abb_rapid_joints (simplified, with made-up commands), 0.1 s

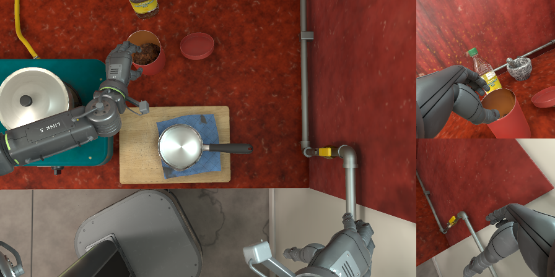R joints 133 8 -113 94 94 -68 84, 514 55 1197, 0 0 -100, 100 0 0, 81, tips 13 -10 103, 18 89 104, 3 90 105, -11 90 102, -24 88 86. L joints -28 41 6 106 -23 -55 105, 387 521 809, 42 21 -88, -35 -86 -37, 36, tips 13 -15 105, 18 -64 105, 3 -64 105, -11 -64 102, -24 -66 92. Torso joints 766. Camera 424 236 1700, 3 3 -100, 88 -47 1
T_ROB_R: MoveAbsJ [132.5,7.9,-112.6,93.8,94.4,-67.9,83.9], v10, fine, tool0;
T_ROB_R: g_MoveTo 80.6;
T_ROB_R: Set_thumb [12.5,-10.3,103.3];
T_ROB_R: Set_index [17.8,89.0,104.3];
T_ROB_R: Set_middle [3.3,89.6,105.3];
T_ROB_R: Set_ring [-10.6,89.9,102.2];
T_ROB_R: Set_little [-23.7,87.8,85.8];
T_ROB_L: MoveAbsJ [-28.4,41.4,6.2,105.7,-23.4,-55.5,105.2], v10, fine, tool0;
T_ROB_L: g_MoveTo 36.1;
T_ROB_L: Set_thumb [12.6,-14.9,104.8];
T_ROB_L: Set_index [17.6,-63.6,105.3];
T_ROB_L: Set_middle [3.3,-63.7,104.9];
T_ROB_L: Set_ring [-10.5,-63.7,102.5];
T_ROB_L: Set_little [-23.6,-65.6,91.9];
Set_torso [766.3];

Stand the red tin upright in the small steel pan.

T_ROB_R: MoveAbsJ [132.6,7.9,-112.6,93.7,94.5,-67.9,83.9], v10, fine, tool0;
T_ROB_L: MoveAbsJ [-28.3,46.9,2.5,105.1,-20.4,-56.3,98.6], v300, fine, tool0;
T_ROB_L: g_MoveTo 36.4;
T_ROB_L: Set_thumb [12.8,-15.0,104.9];
T_ROB_L: Set_index [17.6,-63.8,105.5];
T_ROB_L: Set_middle [3.4,-63.7,104.9];
T_ROB_L: Set_ring [-10.5,-63.8,102.5];
T_ROB_L: Set_little [-23.6,-65.8,91.9];
